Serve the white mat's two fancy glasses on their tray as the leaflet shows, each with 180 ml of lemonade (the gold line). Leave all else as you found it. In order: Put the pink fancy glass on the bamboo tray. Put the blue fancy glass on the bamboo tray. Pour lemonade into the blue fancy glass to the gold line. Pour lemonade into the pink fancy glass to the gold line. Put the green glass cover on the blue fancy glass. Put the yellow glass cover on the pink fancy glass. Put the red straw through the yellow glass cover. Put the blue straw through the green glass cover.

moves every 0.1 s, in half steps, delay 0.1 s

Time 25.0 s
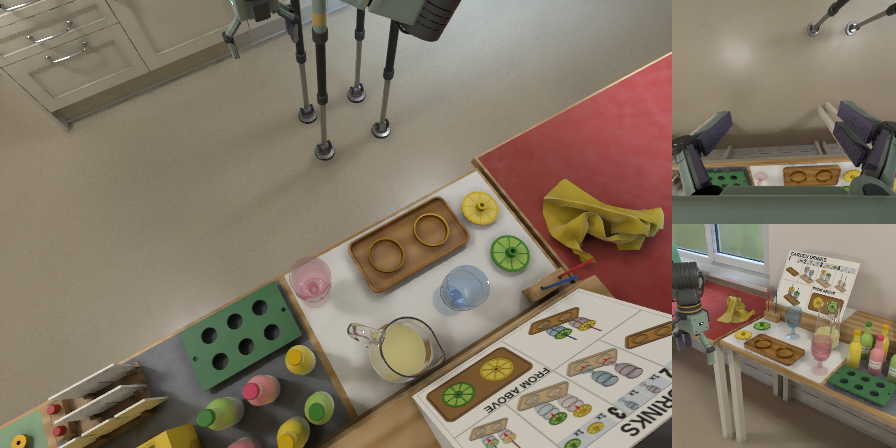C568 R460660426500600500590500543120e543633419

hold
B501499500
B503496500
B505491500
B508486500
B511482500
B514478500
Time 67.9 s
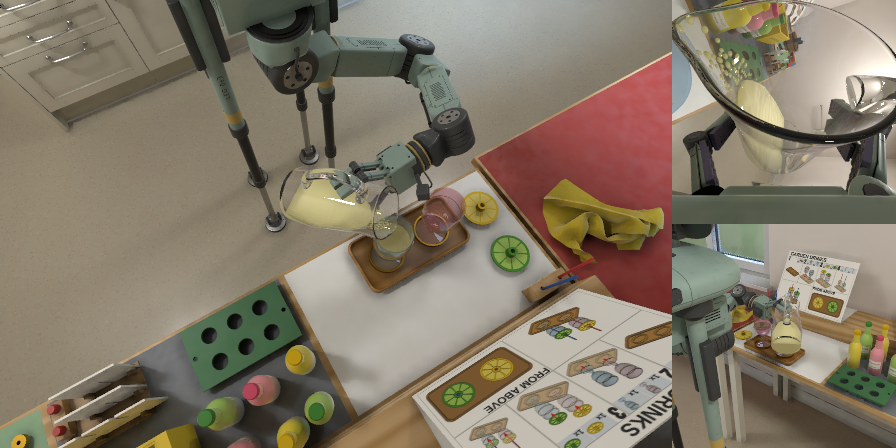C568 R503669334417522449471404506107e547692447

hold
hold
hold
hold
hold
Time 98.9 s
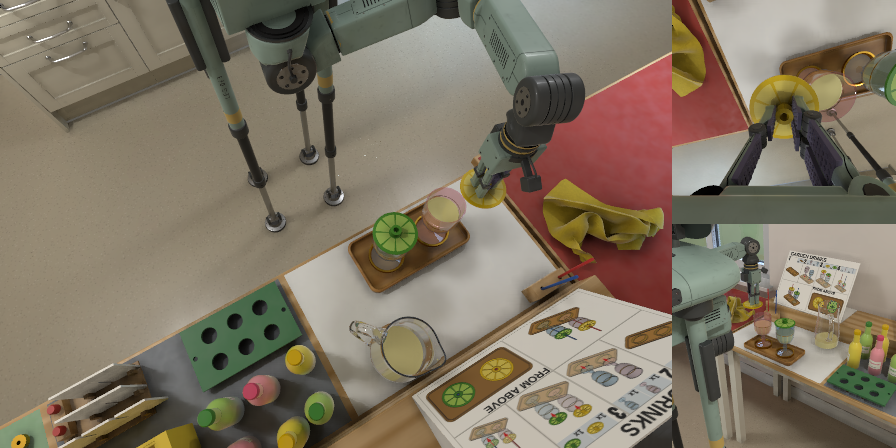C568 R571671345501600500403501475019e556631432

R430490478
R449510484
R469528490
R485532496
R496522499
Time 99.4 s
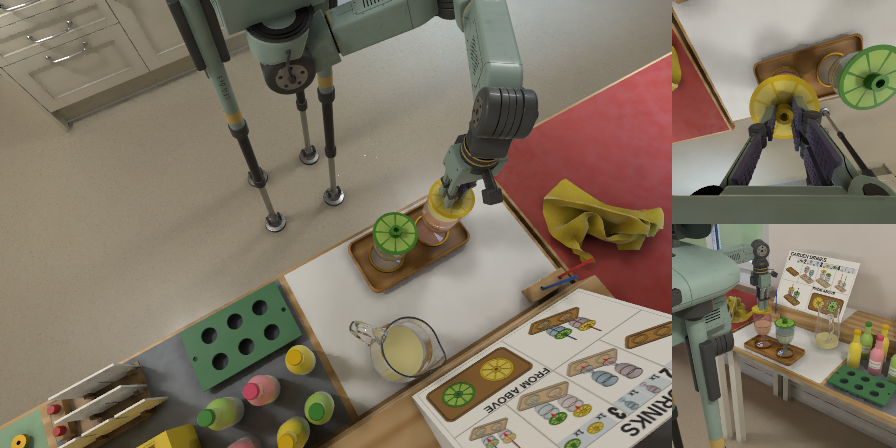C568 R556673340500600500403500475019e556628429

R500512500
R500506500
R500502500
hold
hold
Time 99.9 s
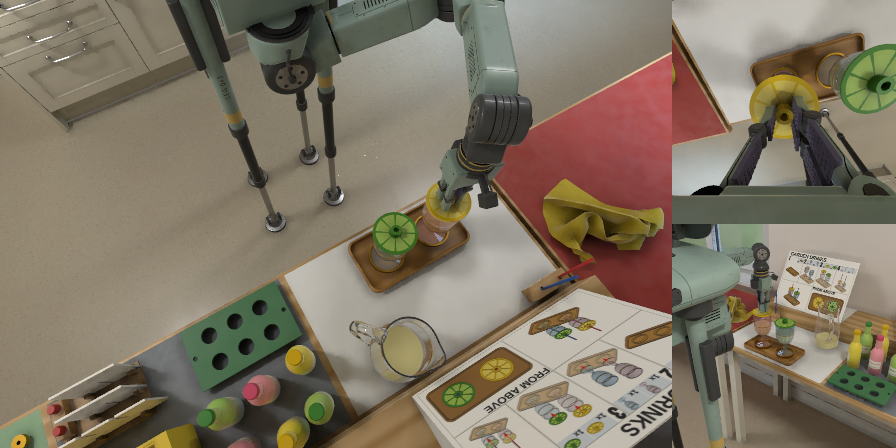C568 R556675340500600500403500475019e557630429

R503510500
R501518498
R500522500e504516501
R500518500e504516501
R500512500
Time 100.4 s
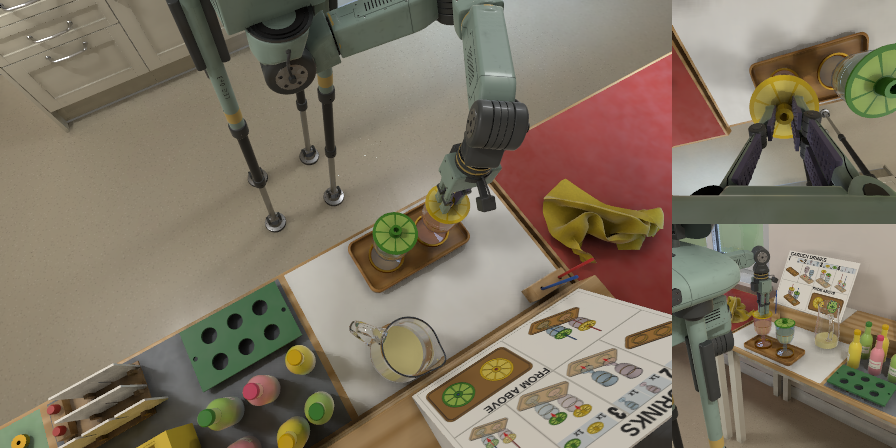C568 R556679340500600500403500475019e557632429

hold
hold
R500500500500500500520
hold
hold
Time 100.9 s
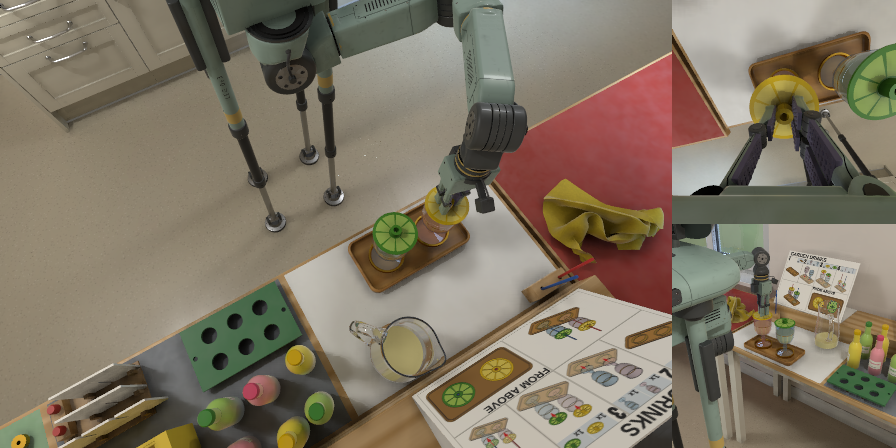C568 R556680340500600500403500475021e558633429

hold
hold
hold
hold
R500490500
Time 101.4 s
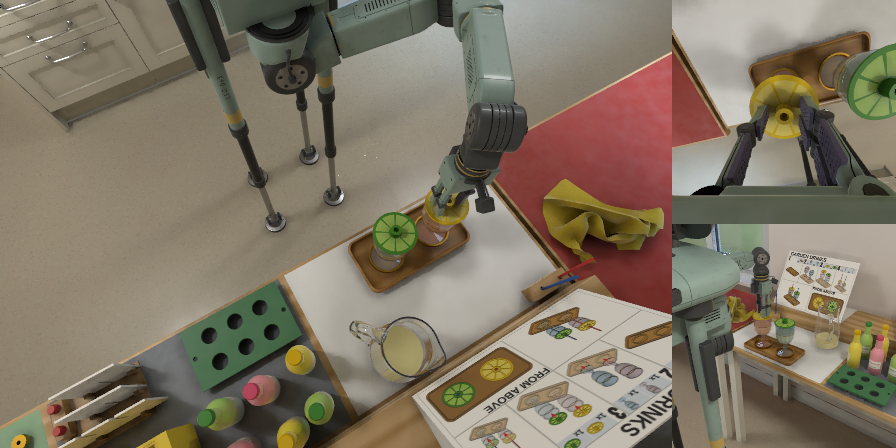C568 R556680340500600500403500475039e558633429

R500478500
R503462500498500499500
R510454498494500498500
R522466492488498495500
R536484488482496493500
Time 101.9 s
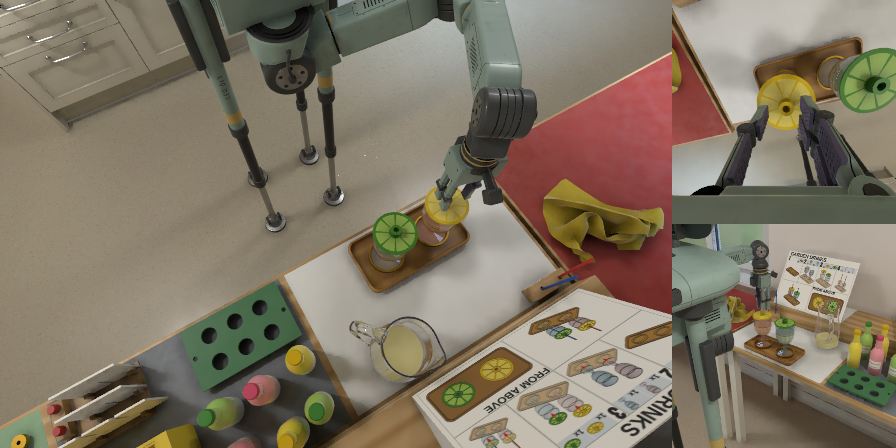C568 R558672340501600497403500475039e557630430

R548498483475494490500
R559504479469492487500
R563504477466492488500
R564504475465494486500
R564506475465494486500
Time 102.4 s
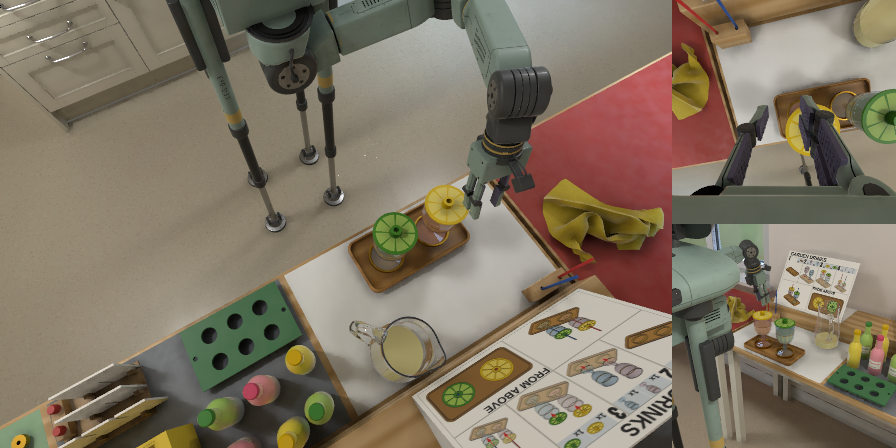C568 R572671335512595473405503469039e557636437

R563506477466492485500
R565508478466492485500
R566510477463492485500
R566514477465494486500
R566514477465494486500
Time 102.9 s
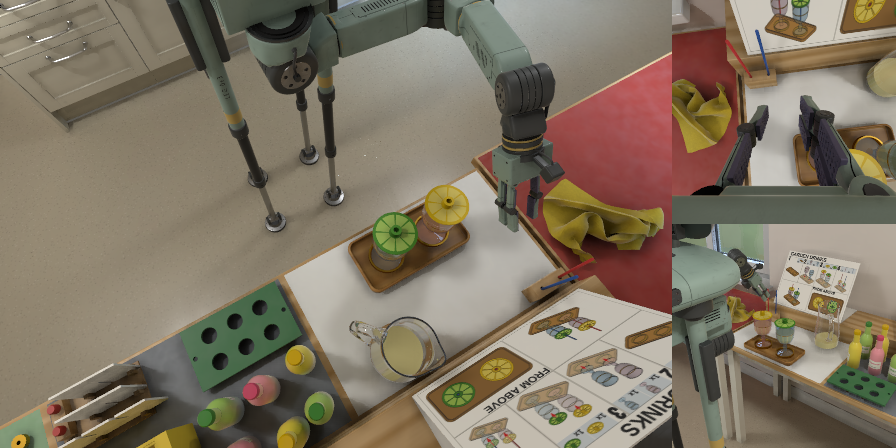C568 R589673329526580446408504461039e556649445

R566516477463492485500
R563518477465492486500
R565520478465492486500
R565520478466492485500
R555518481469492484500
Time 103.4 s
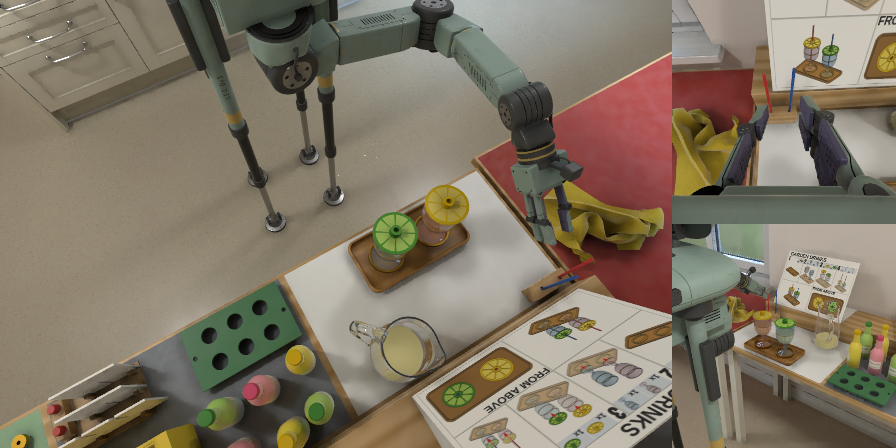C568 R606678323538557427411501455039e554667449

R547514484473494488500
R530508489481496492500
R515504494488498495500
R508504496
hold
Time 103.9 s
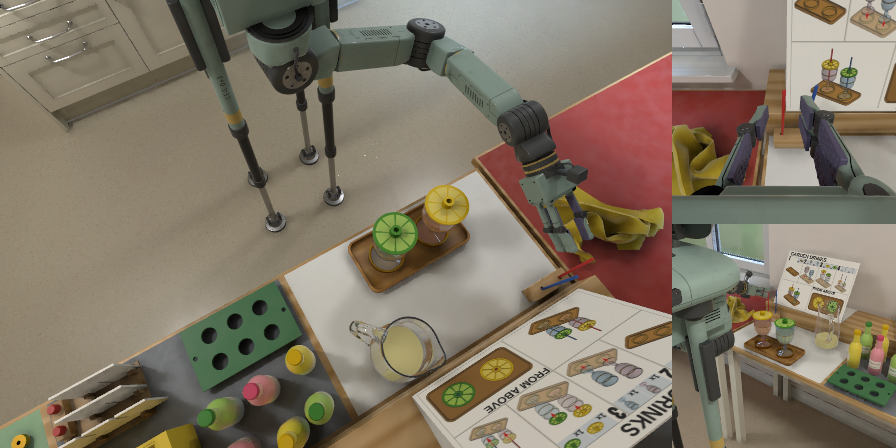C568 R615680320545540420413500451039e552681448

R503502497498500499500
hold
hold
R502500501
hold
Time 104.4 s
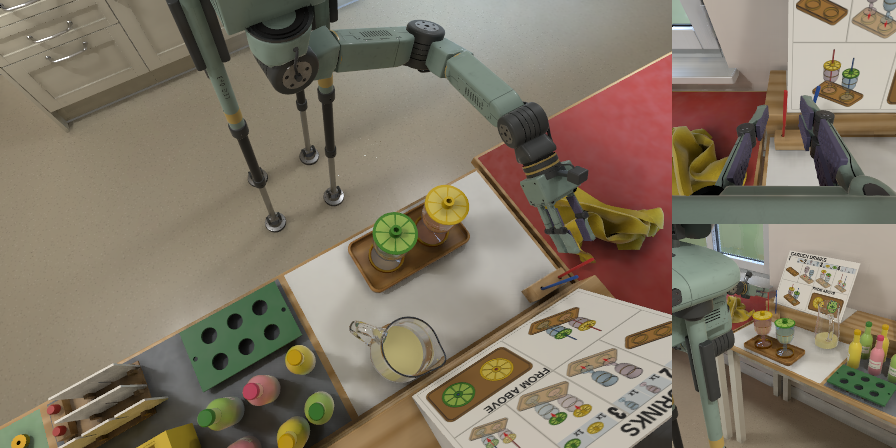C568 R616680319545539420413500451039e552682447

hold
R502502494500500500490
R507506485
R513514472
R519520461
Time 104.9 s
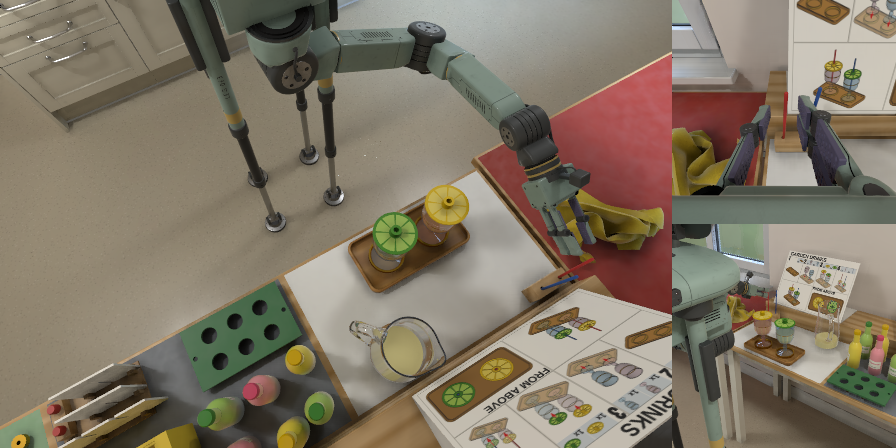C568 R617681317545539420413500451031e552682446

R522520458
R522520458
R517516467
R511510481
hold
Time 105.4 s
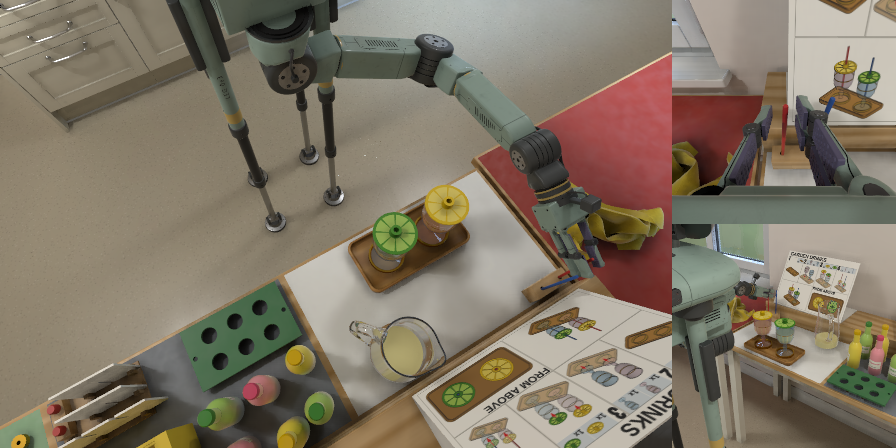C568 R622686308545539420413500451029e555682436

R501500498
hold
R498500499
R498500499500500500470
hold
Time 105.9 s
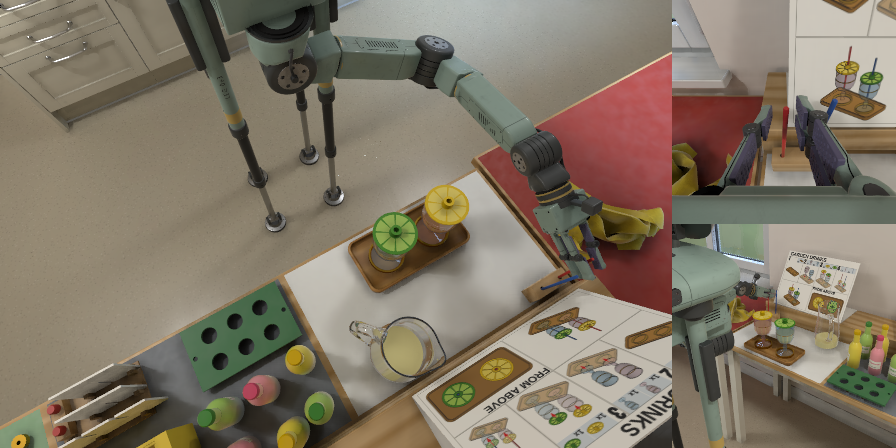C568 R623686307545539420413500451029e556682435

hold
hold
hold
hold
R500500500
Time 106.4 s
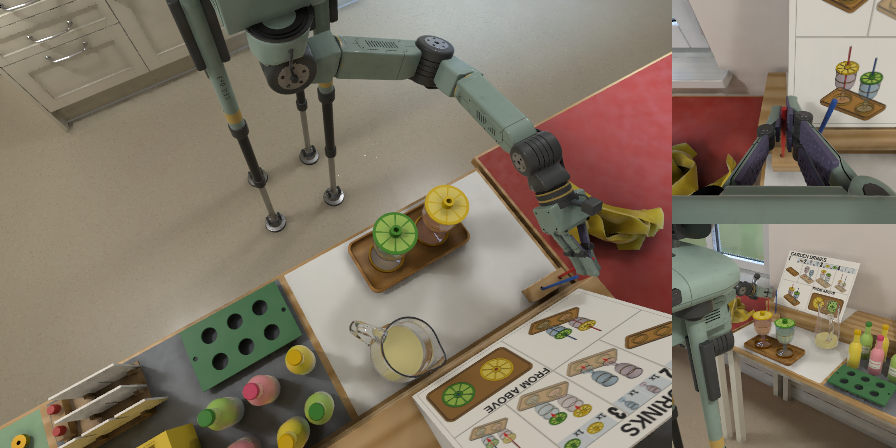C568 R623686307545539420413500451004e556682435

hold
hold
hold
R500498500
R500490500
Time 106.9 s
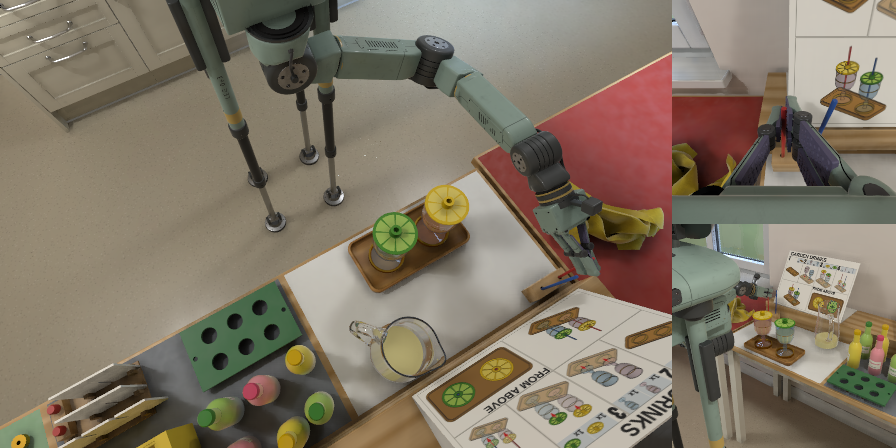C568 R623686307545539420413500451003e556682435

R500476500
R500456500
R497436500
R492424504
R482424509502502501500
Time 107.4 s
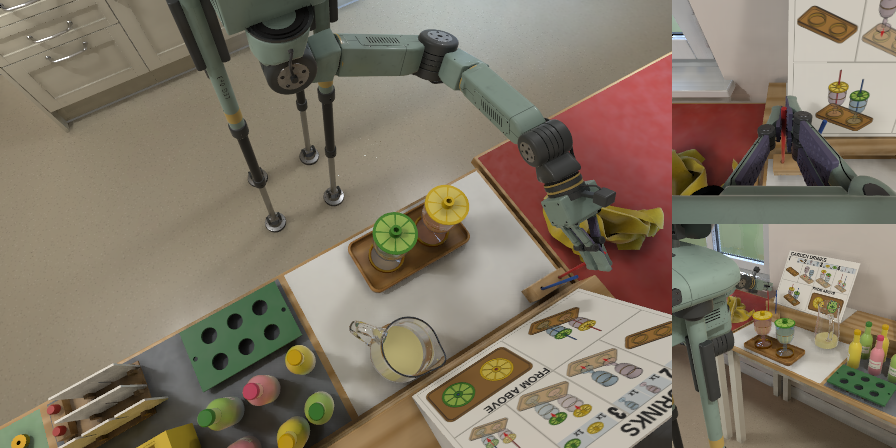C568 R622676307545539420413500451003e557678435

R461432519500504503500
R438446531500508500500
R423454537500510500500e485482555
R417454538500512500500
R413454539502512501500
